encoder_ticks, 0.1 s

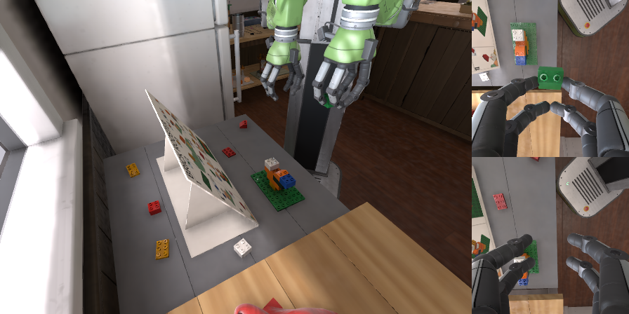R joints -22 -34 60 87 118 149 2, 367 -82 229, 0 0 -100, -76 65 0, 46, tips 18 -31 147, 18 31 147, -18 31 147, -18 -30 146. L joints -16 -1 57 62 105 165 79, 509 79 298, 0 0 -100, -75 67 0, 26, tips 18 20 147, 18 -22 147, -18 -7 142, -18 7 142. Torso joints 823. Base. Camera 1031 69 559, -67 -33 -66, -39 92 -5
1797,1666,2728,3039,3396,3749,2065,46,18,-31,147,18,31,147,-18,31,147,-18,-30,146,1871,2039,2694,2755,3245,3920,2946,26,18,20,147,18,-22,147,-18,-7,142,-18,7,142,823,0,0,2048

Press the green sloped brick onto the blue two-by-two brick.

1797,1658,2743,3034,3392,3754,2061,46,18,-31,147,18,32,147,-18,30,147,-18,-30,146,1871,2035,2710,2745,3243,3922,2945,11,18,9,143,14,-5,141,-18,-6,141,-18,6,142,795,0,0,2048
